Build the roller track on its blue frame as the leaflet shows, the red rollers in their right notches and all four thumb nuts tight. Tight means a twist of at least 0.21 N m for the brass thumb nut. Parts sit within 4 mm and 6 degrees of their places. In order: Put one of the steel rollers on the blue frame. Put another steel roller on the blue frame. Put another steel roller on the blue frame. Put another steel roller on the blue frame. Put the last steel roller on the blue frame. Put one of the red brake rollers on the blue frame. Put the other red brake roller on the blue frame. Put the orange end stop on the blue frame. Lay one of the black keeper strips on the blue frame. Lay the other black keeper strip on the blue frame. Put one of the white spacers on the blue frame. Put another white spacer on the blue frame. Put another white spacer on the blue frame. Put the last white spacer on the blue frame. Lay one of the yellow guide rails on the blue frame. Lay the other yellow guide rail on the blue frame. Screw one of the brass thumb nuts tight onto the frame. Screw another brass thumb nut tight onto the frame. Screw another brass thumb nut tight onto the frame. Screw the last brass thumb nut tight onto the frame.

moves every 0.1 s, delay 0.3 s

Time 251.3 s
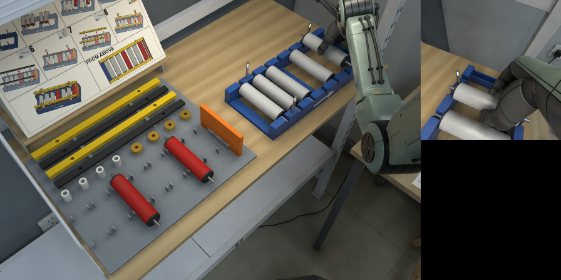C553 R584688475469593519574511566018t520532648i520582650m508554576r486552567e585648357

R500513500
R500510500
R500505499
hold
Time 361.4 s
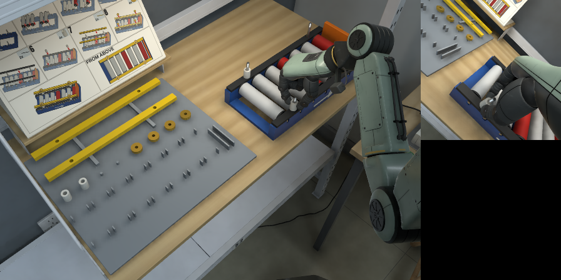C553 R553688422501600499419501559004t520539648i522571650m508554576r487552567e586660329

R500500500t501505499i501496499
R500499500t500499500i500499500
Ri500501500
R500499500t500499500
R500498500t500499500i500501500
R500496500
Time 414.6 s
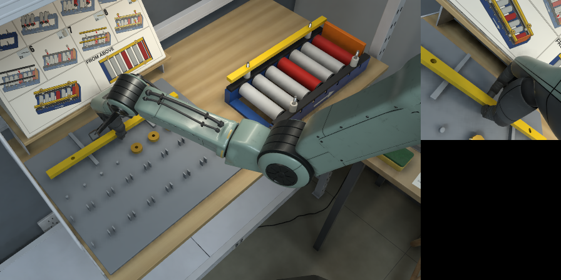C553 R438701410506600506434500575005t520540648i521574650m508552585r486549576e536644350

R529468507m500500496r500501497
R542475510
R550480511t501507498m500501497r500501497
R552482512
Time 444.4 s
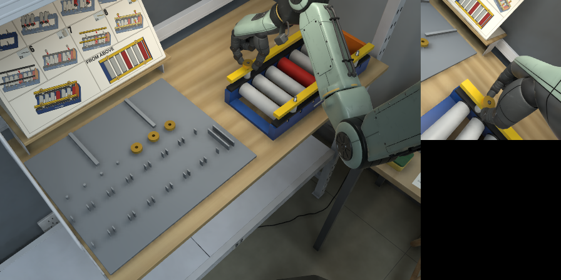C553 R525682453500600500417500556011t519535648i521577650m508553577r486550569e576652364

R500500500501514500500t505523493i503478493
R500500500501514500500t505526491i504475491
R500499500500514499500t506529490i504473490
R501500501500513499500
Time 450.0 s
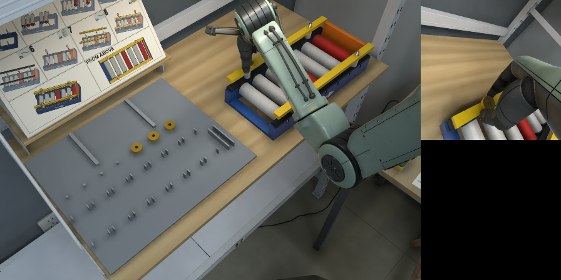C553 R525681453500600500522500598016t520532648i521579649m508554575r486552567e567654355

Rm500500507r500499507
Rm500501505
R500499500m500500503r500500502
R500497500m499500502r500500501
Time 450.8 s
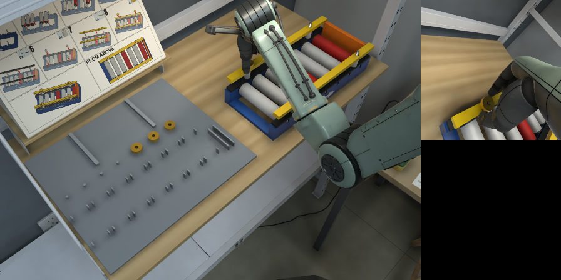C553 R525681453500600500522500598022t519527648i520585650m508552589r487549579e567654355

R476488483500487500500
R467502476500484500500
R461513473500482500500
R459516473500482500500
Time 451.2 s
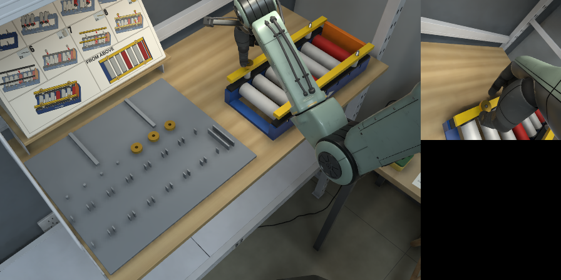C553 R521672451500600500513500599022t519527648i520585650m508552589r487549579e565653357

R459518472500483500500
R460520473500483501500
R460521473499482501500
R461521473499482501500
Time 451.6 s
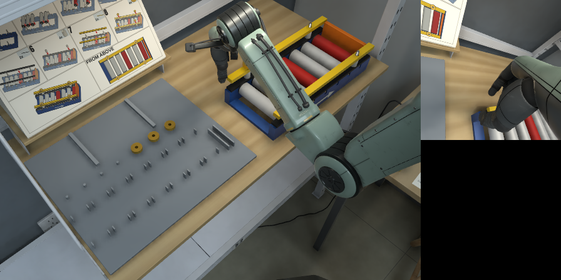C553 R504677439501600501486500599022t519527648i520585650m508552589r487549579e564655351

R462521474500483501500
R464520475500484501500
R468518478500485501500
R474515483500488501500
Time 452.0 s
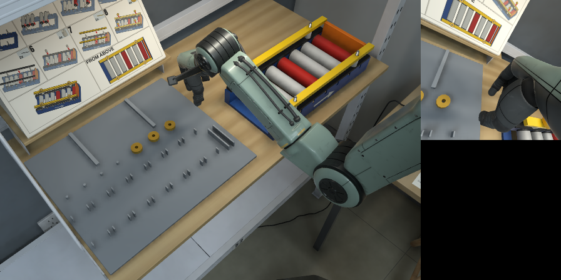C553 R486687427501600500460500592022t519527648i520585650m508552589r487549579e563656347

R482510488499492501500
R492504494
R499501499500499501500
hold
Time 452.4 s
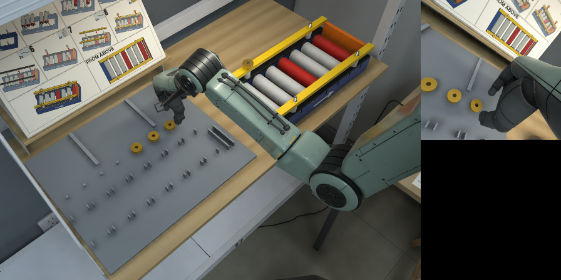C553 R473694418501600500443500582022t519527648i520585650m508552589r487549579e561655345

hold
R500505501
R500511501
R500514501
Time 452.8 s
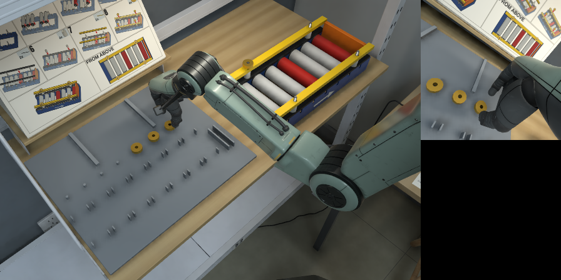C553 R472694417500600500441500581022t519527648i520585650m508552589r487549579e561655345

R501514500
R501512500
R501510500
hold
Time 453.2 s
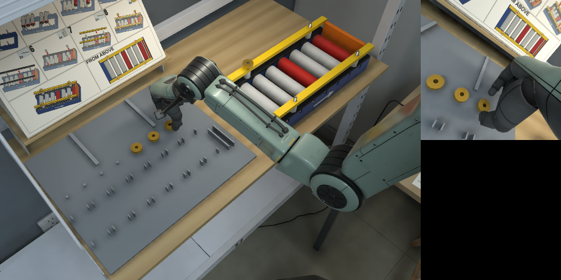C553 R472699417500600500441500581022t519527648i520585650m508552589r487549579e561655344

R500501500
hold
R500500500
hold
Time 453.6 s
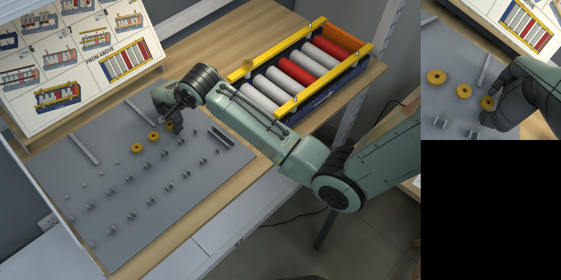C553 R473703417500600500441500581022t519527648i520585650m508552589r487549579e562656344

Rt500504500i500497500
hold
Ri500497500
Rt500503500i500496500
hold
Rt500503500i500496500
Rt500499500i500496500
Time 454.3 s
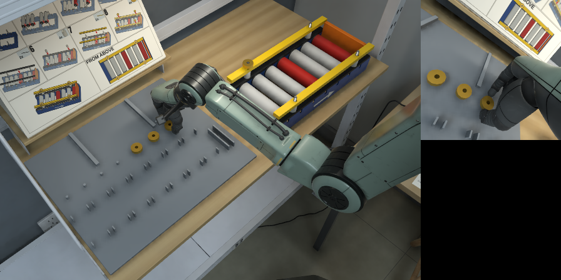C553 R472703417500600500441500581017t519531648i521582650m508552589r487549579e562656344

Ri500501500
Rt500503499i500497499m500500499
Rt501507499i501494499m500500496r500500497
Rt500505499i500495499
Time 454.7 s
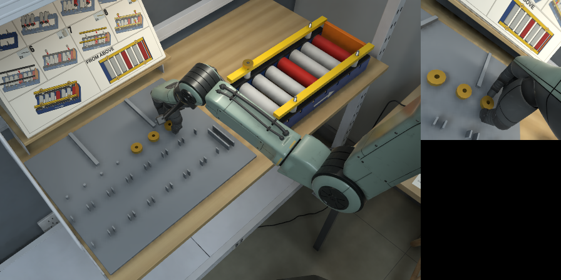C553 R472703417500600500441500581015t519532648i521579650m508552589r487549579e562656344

R500498500m500500496r500500496
R500490500t500505500i500495499m500500496r500500497
R502480500500498500500t501506499r500500497
R512473501500494500500m500500496r500500497
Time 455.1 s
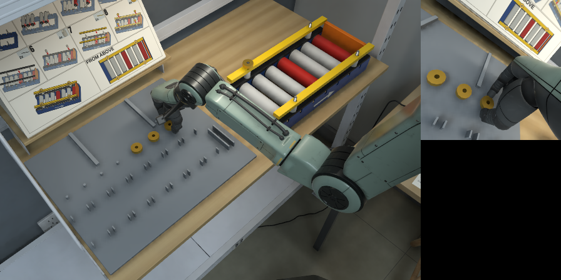C553 R473703417500600500441500581013t519533648i521578650m508552586r487549577e562656344

R526471502500490500500t501507499i501494499m500500496r500501497
R539476502499487500500i501492498r500501497
R549483502499486500500t501508499i501491498m500501497r500501497
R553486502500486500500t501510498i501491498
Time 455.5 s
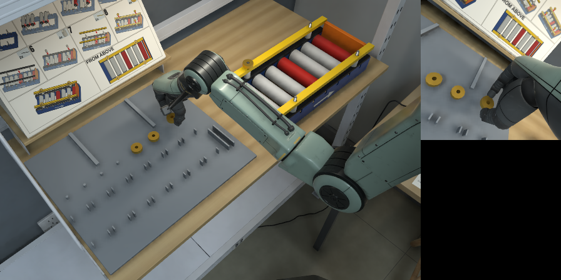C553 R476693418500600500436500577013t519534648i520578650m508553581r487549572e563656344

R553486502500486499500i501491497m500501498r500501498
R553486503499486499500
R553486503499485499500m500500499r500502499
R553486503500485499500
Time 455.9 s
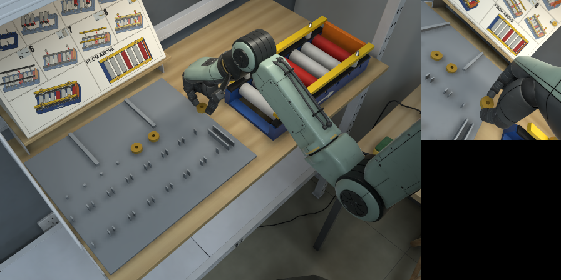C553 R497685419499600501422499562013t519534649i521577650m508554577r486550569e573658341

R553486503500486499500
R554487502499486499500
R553487502499486499500
R551491503499486499500
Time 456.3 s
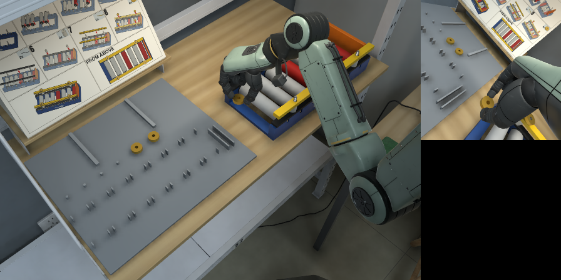C553 R520679420499600501410499544012t519534649i521577649m508554576r486552568e580659339

R548496503499487498500
R539501503499490498500
R528504502499493499500
R515504500499496499500
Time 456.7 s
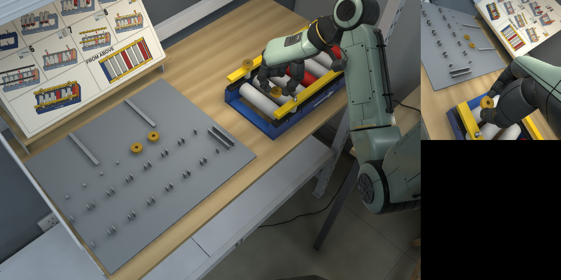C553 R543674421499600501403498524012t519534649i521577649m508554576r486552568e584659343

hold
hold
R500500500
R500501501499500499500
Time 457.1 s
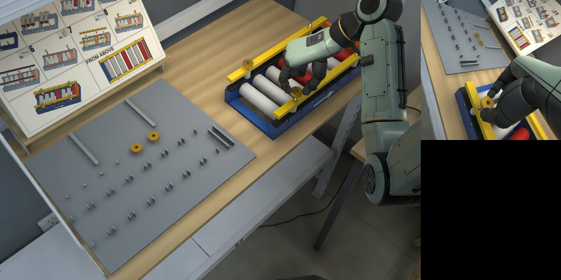C553 R553675421499600501401499515012t519534649i521577649m508554576r486552568e586658346

R500504501499500498500t502511497i501491498
R500508501498500497500
R500510501
R500509501
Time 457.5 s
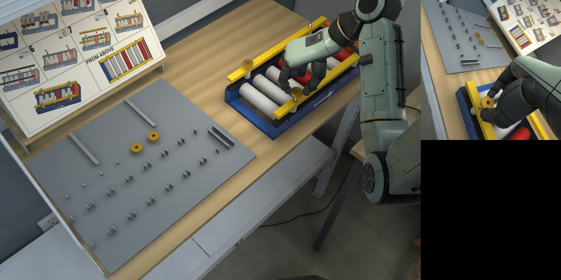C553 R553676422500600500401500515012t519534649i521577649m508554576r486552568e586658346

R500506500
hold
hold
R504501498501500501500t501505499i501495499
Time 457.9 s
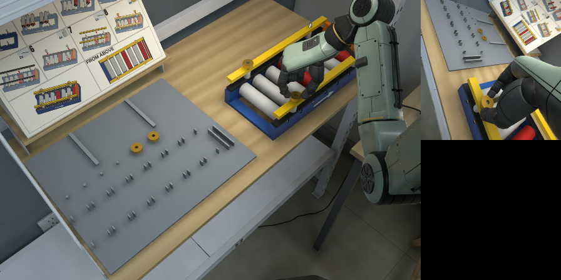C553 R553680422503600498401503515012t519535648i521577650m508554576r486552568e586658346

R508501498502500502500t500501500i500500501
R512501503t500498500i500499500
R516501508i500498499
R516501510t500497500
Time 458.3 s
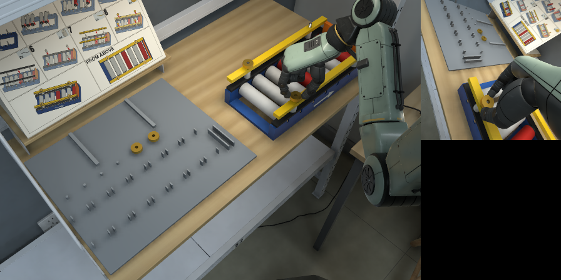C553 R554680422501600499401501515012t519536648i520579650m508554576r486552568e586658345

R515501508t500498500i501492498
R514500502t500496500i501494498
R511499497i501495498
R508499492
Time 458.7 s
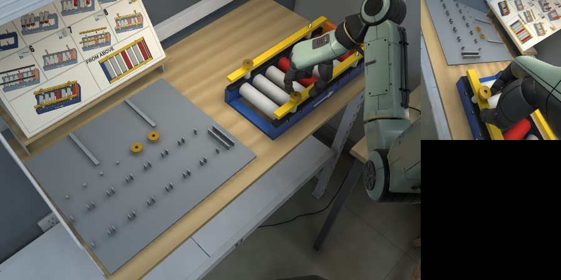C553 R559680425500600500401500515018t519533648i519586651m508554576r486552568e587658347

R505500490i500499500
R502501488i500501500
R500501485i499503501
R496501484
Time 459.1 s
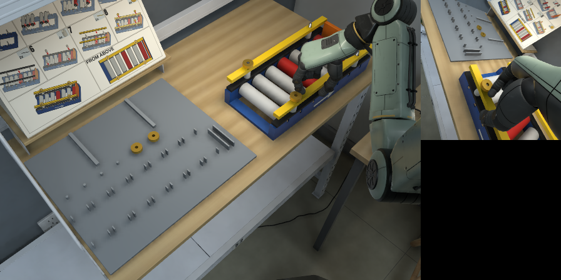C553 R564680424501600500401500515018t519530648i520580649m508554576r486552568e588658347

R492501484i499506502
R490502489i499508502
R489502494i499508502
R488501499i499509501
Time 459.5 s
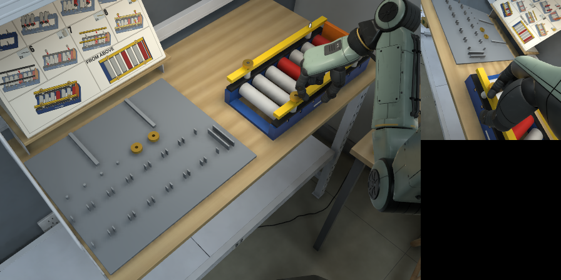C553 R564680418500600500401500515017t519530648i521577648m508554576r486552568e588659342

R489501503
R491500508i498508501
R493500512
R497500516
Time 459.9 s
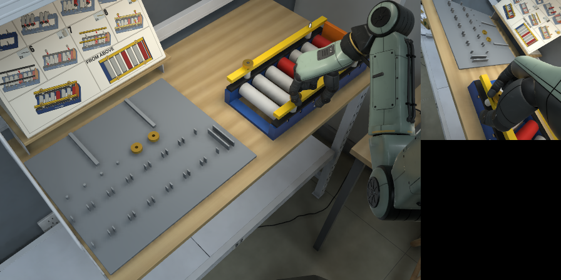C553 R559680415501600500401501515018t519530648i521581650m508554576r486552568e587660339

R501500519
R506500518i498496499
R509500514i499493499
R511500509i500491499
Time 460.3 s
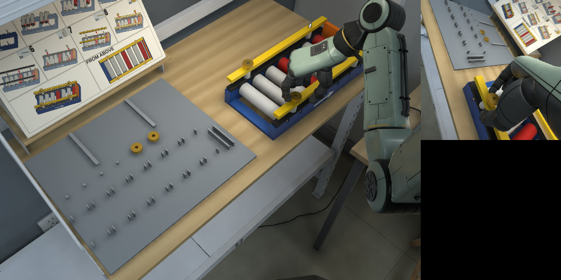C553 R556680419501600500401501514024t519530648i519591651m508554576r486552568e587659342

R511499505i500490498
R510500500i500490498
R510500496i500491498
R508500491i500492499
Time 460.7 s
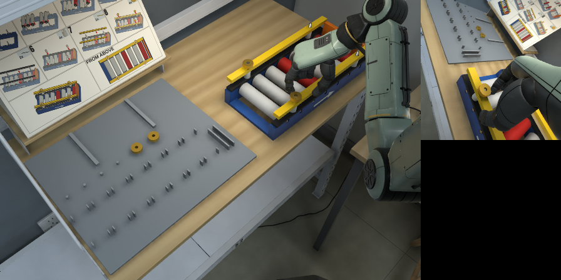C553 R560680425501600500401501515023t519529648i519589651m508554576r486552568e587658347

R505500488
R502500485
R498500484i499500500
R494501485i499503500
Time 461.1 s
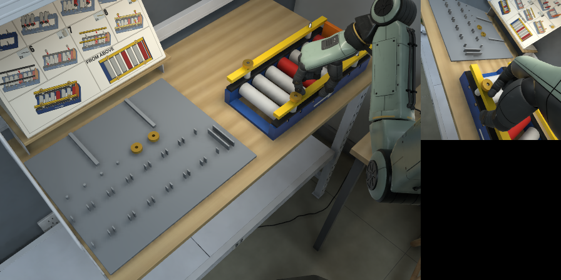C553 R564680423501600500401501515018t519529648i520579649m508554576r486552568e588658346

R492501488i498505501
R490501491i498506501
R489501496i498508502
R489501501i498507501
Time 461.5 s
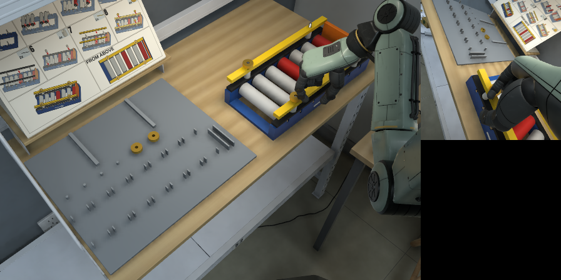C553 R563680417501600500401501515016t519530648i521575648m508554576r486552568e588659341

R490500505i498507501
R492500511i498508501
R495500515
R500500518i497507501
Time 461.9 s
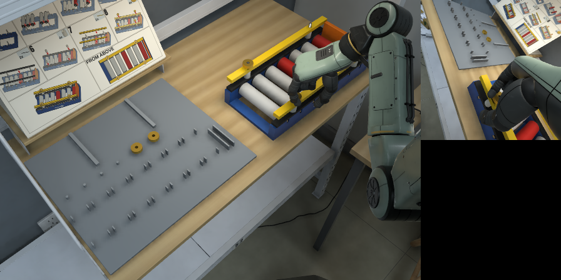C553 R559680415501600500401501515018t519530648i520579649m508554576r486552568e587660339

R504501519
R509500517i499496499
R511500512i500493499
R512499507i500491499
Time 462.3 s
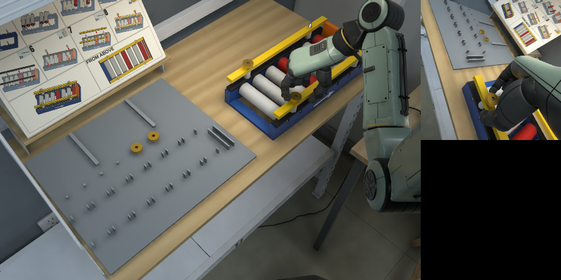C553 R556680420501600500401501514024t519530648i519591651m508554576r486552568e587659343

R511499503i500490499
R510500498i500490498
R509500494i500491498
R507500490i500492499
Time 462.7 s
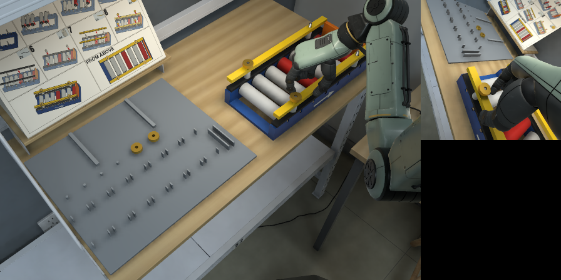C553 R561680425501600500401501515022t519529648i519588650m508554576r486552568e587658348

R504500486
R500500484i499498500
R496501484i499502500
R493501486i498504500
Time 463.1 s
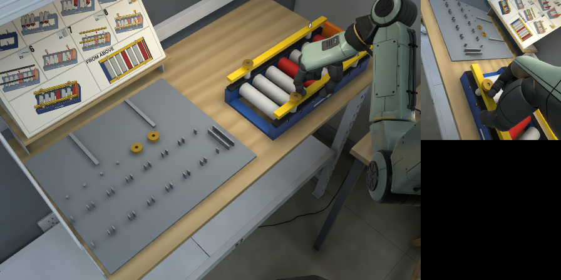C553 R564680423501600500401501515017t519529648i521577649m508554576r486552568e588658346

R491501489i498506501
R490501494i498508501
R489501498i498508501
R490500503
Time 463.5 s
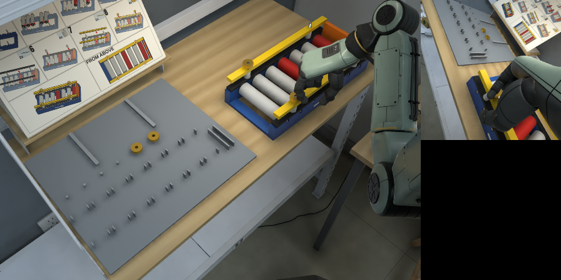C553 R562680417501600500401501515016t519530648i521575648m508554576r486552568e588659340

R491500508i497508501
R494500513i497507501
R498500517i497507501
R503500520i498504501
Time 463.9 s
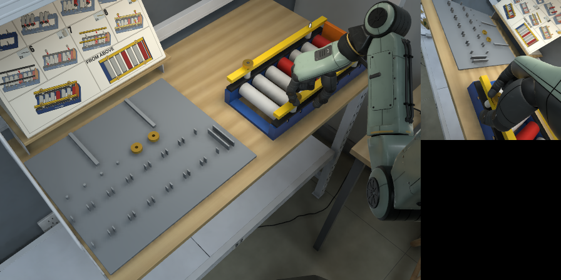C553 R558680416501600500401501515018t519530648i520580649m508554576r486552568e587660339

R507501518i499497500
R510500514i499494499
R511499509i500491499
R511499505i500490499
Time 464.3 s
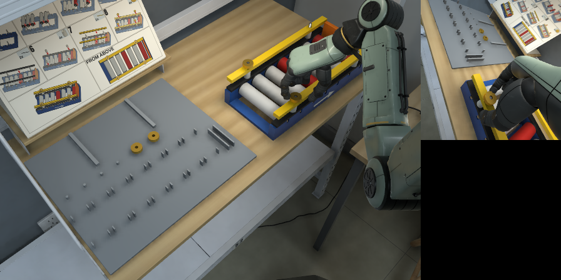C553 R557681422501600500401501514024t519530648i519592651m508554576r486552568e587659344

R511500501i500490499
R510500496i500490498
R509500491i500492498
R506500487i500494499
